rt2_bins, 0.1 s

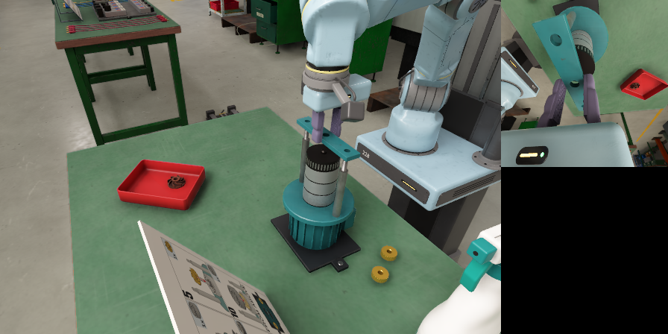R 590 226 1075, -1 0 -100, 100 1 -1, 26. Camera 901 626 1364, -33 -74 -58, -90 43 -2

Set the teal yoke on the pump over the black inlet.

0 128 128 126 128 128 128 254
